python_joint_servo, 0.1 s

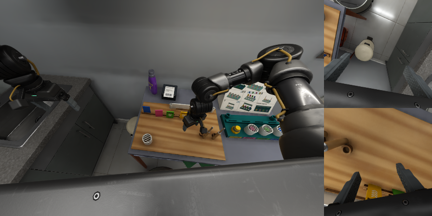R joints 90 27 -115 126 -70 -15 166, 386 -193 128, 1 0 -100, -36 93 -1, 73. L joints 136 56 -130 125 -76 19 150, 415 395 337, 0 0 -100, 4 100 0, 110. Torso joints 886. Base. Camera 122 -5 711, 57 -4 -82, -8 -100 0
right.servo_j([1.570, 0.473, -2.003, 2.206, -1.219, -0.258, 2.892])
right.gripper.move(0.073)
left.servo_j([2.365, 0.977, -2.271, 2.182, -1.329, 0.331, 2.621])
left.gripper.move(0.110)
torso.move(0.886)
base.move(0.000, 0.000, 0.000)

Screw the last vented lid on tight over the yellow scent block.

right.servo_j([1.541, 0.302, -1.982, 2.138, -1.228, -0.242, 2.872])
left.servo_j([2.363, 0.978, -2.272, 2.182, -1.327, 0.329, 2.620])
torso.move(0.887)
